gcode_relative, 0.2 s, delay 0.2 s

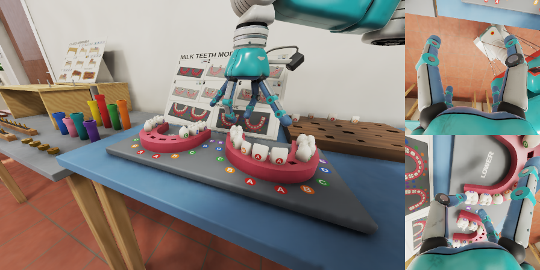R 379 -261 894, 1 0 -100, -16 99 -1, 33, tips 0 -23 123, 94 0 110, 0 24 123, -96 0 109. L 391 91 1091, 0 0 -100, 0 -100 0, 126, tips 0 73 123, 73 0 123, 0 -73 123, -73 0 123. Base. Head -29 23. Camera 159 -44 973, 81 -44 -39, -48 -88 0

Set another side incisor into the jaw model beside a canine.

T1 G91 G1 X-23.5 Y-42.8 Z-0.1 A-0.4 B0.1 C5.4 S32.3
